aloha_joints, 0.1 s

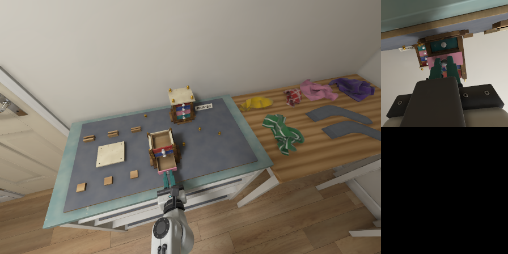R joints -117 51 126 107 28 -11 109, 737 210 79, 95 0 -31, 0 100 0, 13. Torso joints 597. Base. Camera 514 176 680, 58 -15 -80, -26 -97 0
[-2.039, 0.894, 2.196, 1.870, 0.486, -0.184, 1.898, 0.14, 0.597, 0.000, 0.000, 0.000]

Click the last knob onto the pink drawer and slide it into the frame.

[-2.005, 0.884, 2.170, 1.846, 0.449, -0.186, 1.926, 0.00, 0.597, 0.000, 0.000, 0.000]
